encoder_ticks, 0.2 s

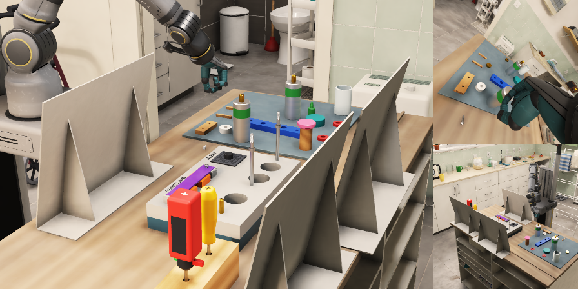R joints -16 21 16 115 46 24 -79, 398 284 153, -1 -2 -100, 35 94 -3, 0, tips 14 33 90, 16 43 92, 5 37 60. Torso joints 584. Base. Camera 1145 -1128 689, -43 81 -39, 89 46 -1
1866,2283,2228,3356,2568,2316,1145,0,14,33,90,16,43,92,5,37,60,584,0,0,2048

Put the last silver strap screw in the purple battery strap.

1911,2351,2264,3315,2558,2377,1003,0,14,34,90,16,42,91,5,36,60,584,0,0,2048
